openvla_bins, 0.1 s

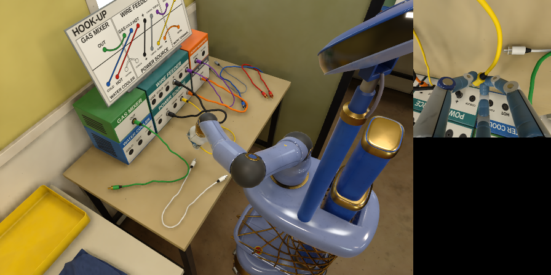R -50 17 1314, -22 29 93, -83 45 -33, 9, tips 0 -18 148, 4 9 147, -6 8 146. Base. Camera 1911, -4 -64 -76

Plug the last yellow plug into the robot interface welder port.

144 125 128 130 147 152 72 128 128 128 128 127 127 128 128 128 128 128 128
